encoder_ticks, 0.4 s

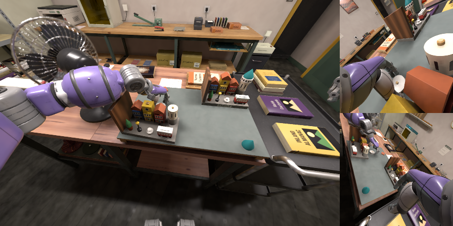R joints 120 106 -73 113 111 -81 -19, 329 -430 282, 0 0 -100, 88 48 0, 46, tips 15 16 124, 23 78 126, 7 77 125, -10 40 66. L joints 95 37 -85 97 62 -53 26, 546 46 65, 0 0 -100, -77 63 0, 58, tips 15 -10 124, 24 -83 125, 6 -83 125, -10 -40 66. Torso joints 479. Base. Head 0 49. Camera 140 0 466, 66 0 -75, 0 -100 0
3416,3256,1219,3328,3310,1125,1831,46,15,16,124,23,78,126,7,77,125,-10,40,66,3126,2471,1078,3154,2752,1445,2345,58,15,-10,124,24,-83,125,6,-83,125,-10,-40,66,479,0,0,2048,2047,2601

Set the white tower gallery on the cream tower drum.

3416,3256,1220,3328,3310,1125,1831,47,15,16,124,23,78,126,6,78,125,-10,40,65,3125,2470,1078,3154,2749,1444,2349,44,15,-17,124,24,-75,125,6,-75,125,-10,-40,65,479,0,0,2048,2046,2601
